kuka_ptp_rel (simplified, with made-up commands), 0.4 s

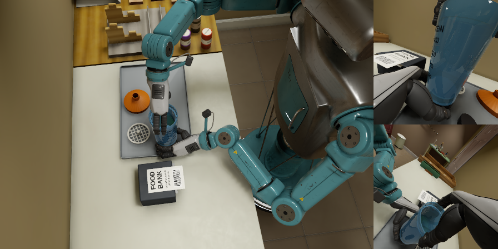R joints 98 15 -78 72 98 -66 -20, 560 30 194, 0 0 -100, 24 97 0, 82, tips 16 1 126, 22 99 126, 4 96 125. L joints 36 22 -56 109 -16 -65 125, 557 33 32, 52 -64 -57, -78 -63 0, 67, tips 16 -7 124, 21 -89 125, 4 -90 125. Torso joints 261. Base. Camera 563 512 1119, -7 -43 -90, -99 15 0

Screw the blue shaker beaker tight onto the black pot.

R: PTP_REL {A1 7.03, A2 0.52, A3 -10.35, A4 15.19, A5 -25.72, A6 -1.66, A7 62.91}
R: GRIP(66.7)
L: PTP_REL {A1 -0.07, A2 -0.02, A3 -0.03, A4 -0.21, A5 -0.07, A6 0.18, A7 0.09}
L: GRIP(52.1)
SET_torso({t1 0.9})
